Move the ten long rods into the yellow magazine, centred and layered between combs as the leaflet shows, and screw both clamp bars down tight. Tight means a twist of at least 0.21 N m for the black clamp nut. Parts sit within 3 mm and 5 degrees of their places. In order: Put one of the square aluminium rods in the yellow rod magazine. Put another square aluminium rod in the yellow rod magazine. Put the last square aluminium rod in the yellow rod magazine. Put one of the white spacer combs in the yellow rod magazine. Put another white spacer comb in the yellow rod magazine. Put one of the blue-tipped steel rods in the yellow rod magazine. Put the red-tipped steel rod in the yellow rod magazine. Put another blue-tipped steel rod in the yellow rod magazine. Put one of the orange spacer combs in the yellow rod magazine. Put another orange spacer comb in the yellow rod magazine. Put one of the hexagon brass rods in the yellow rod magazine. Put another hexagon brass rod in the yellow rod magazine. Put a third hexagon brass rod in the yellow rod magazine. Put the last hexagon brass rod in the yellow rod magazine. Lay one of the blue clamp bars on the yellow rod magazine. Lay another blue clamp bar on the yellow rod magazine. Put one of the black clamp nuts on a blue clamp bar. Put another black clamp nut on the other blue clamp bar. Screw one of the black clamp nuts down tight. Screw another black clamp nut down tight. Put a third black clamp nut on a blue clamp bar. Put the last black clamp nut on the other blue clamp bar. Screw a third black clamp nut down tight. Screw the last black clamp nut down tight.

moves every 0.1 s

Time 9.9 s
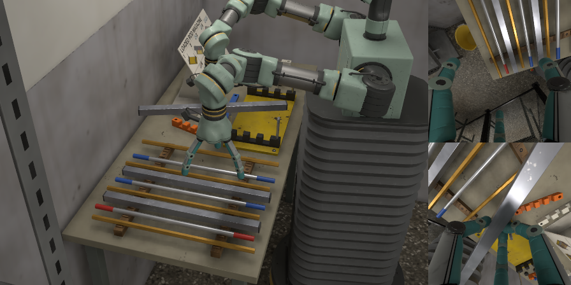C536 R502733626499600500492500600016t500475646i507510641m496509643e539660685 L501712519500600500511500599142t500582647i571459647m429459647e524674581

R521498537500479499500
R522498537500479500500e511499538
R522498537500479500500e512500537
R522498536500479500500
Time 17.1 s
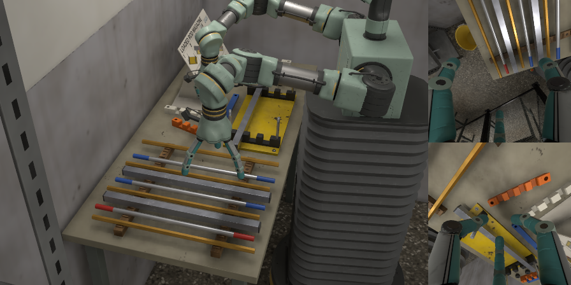C536 R496746651502600500505500600047t500469646i527516647m473515647e541672703 L501712519500600500511500599142t500582647i571459647m429459647e524674581

R455505461501536501500
R465513470501533501500
R478519481501528502500
R488521491500522502500
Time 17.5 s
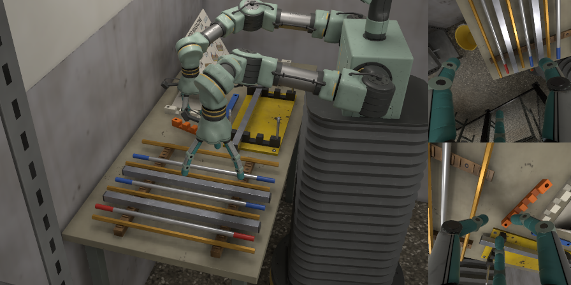C536 R482750639502600500546499589047t500469646i527516647m473515647e535678683 L501712518500600500511500599142t500582647i571459647m429459647e524674581

R495518498500515502500
R499513501500509501500
R502507501500504501500
hold
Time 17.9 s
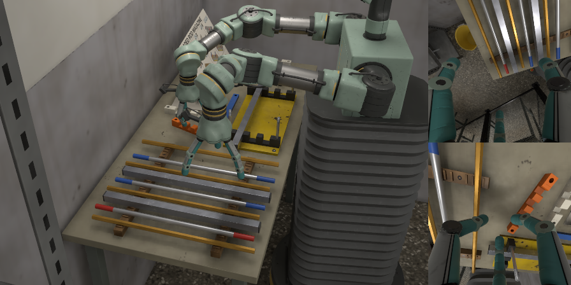C536 R480756638501600500559499581047t500469646i527516647m473515647e534682681 L501712519500600500511500599142t500582647i571459647m429459647e524674581

hold
R501499501500500500500
hold
hold
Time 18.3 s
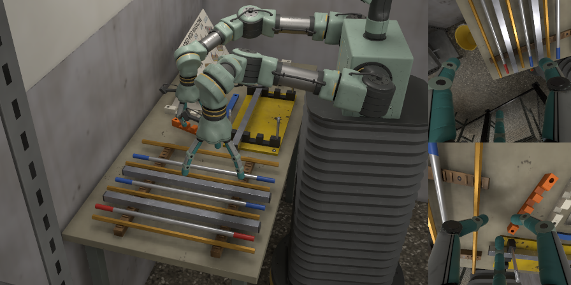C536 R480756638501600500559499581047t500469646i527516647m473515647e534682681 L501712518500600500511500599142t500582647i571459647m429459647e524674581

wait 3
R503499501
R503499502
hold
hold
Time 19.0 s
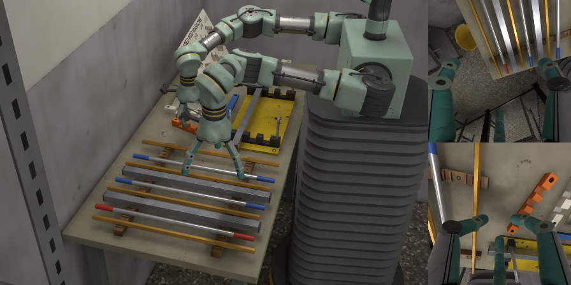C536 R480756638501600500559499581047t500469646i527516647m473515647e534682682 L501712518500600500511500599142t500582647i571459647m429459647e524674581

hold
B500500501
B499502509
B498506525
B496510542
